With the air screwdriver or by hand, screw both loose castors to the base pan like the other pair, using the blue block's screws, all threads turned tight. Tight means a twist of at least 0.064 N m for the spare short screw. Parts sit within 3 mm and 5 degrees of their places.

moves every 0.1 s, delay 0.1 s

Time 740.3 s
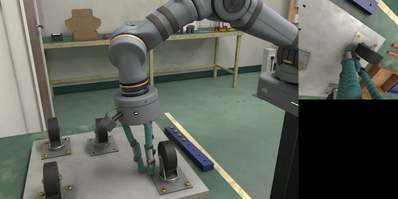C521 R493596385512599501599488506019e537500400

R502500497500452500500
R501500498499471500500
R500500499500491500481
hold
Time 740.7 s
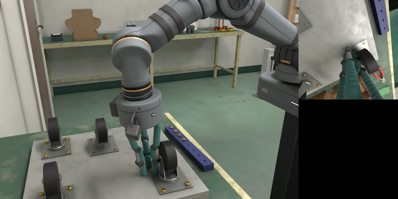C521 R493596384509599507582489556019e537499396

R500501500500502500500
hold
R500500500500502500500
hold
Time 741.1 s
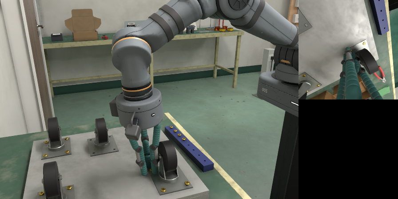C521 R493596384510599507583488555015e537499396

R500500500500504500500
R499500501500520500500
R499500502500537500500e499506505
R498500503500545500500
